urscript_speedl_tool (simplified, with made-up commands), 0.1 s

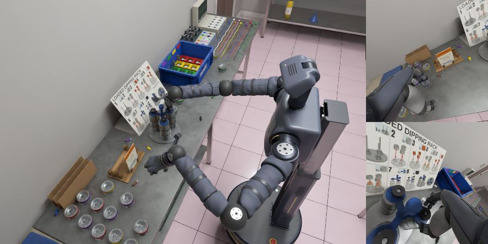R -123 1122 1146, 1 100 0, -31 0 95, 43, tips 14 18 124, 24 77 125, 7 76 126, -10 42 61, -21 39 56. L -152 1054 674, 3 99 10, 98 -1 -20, 42, tips 15 -18 124, 23 -75 125, 6 -76 125, -10 -40 66, -21 -39 59. Base. Camera 1305, -3 74 67, 100 4 0

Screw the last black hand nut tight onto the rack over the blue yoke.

right: speedl(in_tool([0.000, 0.000, 0.000, 0.00, 0.00, 0.00]), a=5)
right: rq_move(141)
right: set_thumb([0.000, 0.000, 0.000])
right: set_index([0.003, -0.010, -0.003])
right: set_middle([0.000, 0.000, 0.000])
right: set_ring([0.001, -0.011, -0.001])
right: set_little([0.000, 0.000, 0.000])
left: speedl(in_tool([0.000, 0.000, 0.000, 0.00, 0.00, 0.00]), a=5)
left: rq_move(143)
left: set_thumb([0.000, 0.000, 0.000])
left: set_index([0.000, 0.000, 0.000])
left: set_middle([0.000, 0.000, 0.000])
left: set_ring([0.000, 0.000, 0.000])
left: set_little([0.000, 0.000, 0.000])
set_base([0.000, 0.000, 0.00])
